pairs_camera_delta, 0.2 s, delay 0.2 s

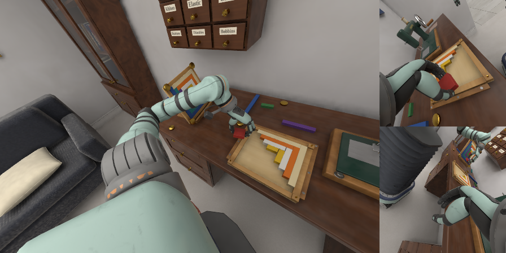R 476 391 127, 20 65 73, -50 -57 65, 26, tips 13 20 104, 20 59 105, 6 59 105. L 193 22 487, 18 68 71, -90 -18 40, 35, tips 13 -15 104, 20 -63 105, 5 -62 105. Base. Head 60 41. Camera 522, -21 -65 -73

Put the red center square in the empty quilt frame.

R: position x=+0 y=+0 z=+0 grip=-1 thumb thumb_x=+0 thumb_y=+0 thumb_z=+0 index index_x=+0 index_y=-1 index_z=+0 middle middle_x=+0 middle_y=-1 middle_z=+0 | L: position x=+88 y=+45 z=-7 rotation rx=+3.6 ry=+8.7 rz=+7.4 grip=-15 thumb thumb_x=+1 thumb_y=-15 thumb_z=-3 index index_x=-1 index_y=+8 index_z=-2 middle middle_x=+0 middle_y=+9 middle_z=-2 | base forward=+0 left=+0 turn_left=+0.0
